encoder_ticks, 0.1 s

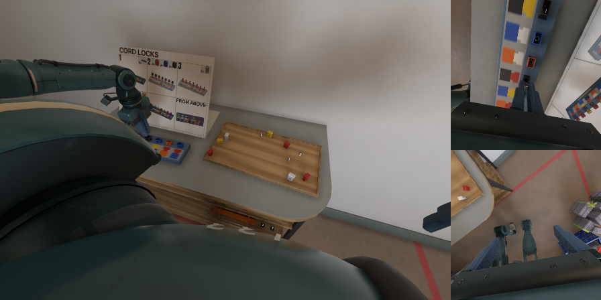R joints 98 50 -76 125 -74 103 -103, 343 -176 1032, 0 0 -100, 0 -100 0, 110. L joints 61 102 -84 93 95 -68 -76, 283 600 832, 0 -1 -100, 91 40 0, 8. Torso joints 355. Base. Head 40 48. Camera 90 50 1281, 52 43 -74, 64 -77 0
3167,2622,1181,3470,1209,3223,877,110,2740,3207,1095,3108,3133,1280,1186,8,355,0,0,2048,2498,2594

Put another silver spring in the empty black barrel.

3167,2622,1181,3470,1209,3223,877,110,2735,3203,1088,3105,3133,1291,1184,0,355,0,0,2048,2498,2594
